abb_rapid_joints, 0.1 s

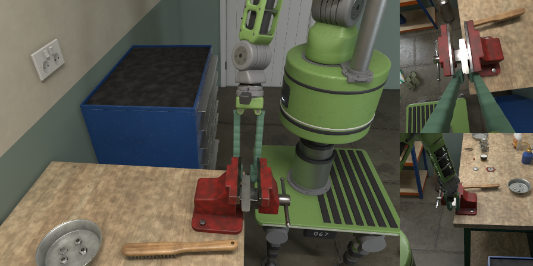R joints -50 36 128 97 15 -135, 345 446 60, 0 39 -92, 100 0 0, 18. Torso joints 114. Camera 365 1062 646, 13 -80 -58, -99 -13 -5
MoveAbsJ [-49.5,36.1,127.8,96.8,14.7,-134.9], vmax, fine, tool0;
g_MoveTo 17.9;
Set_torso [113.8];

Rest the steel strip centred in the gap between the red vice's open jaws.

g_MoveTo 34.5;
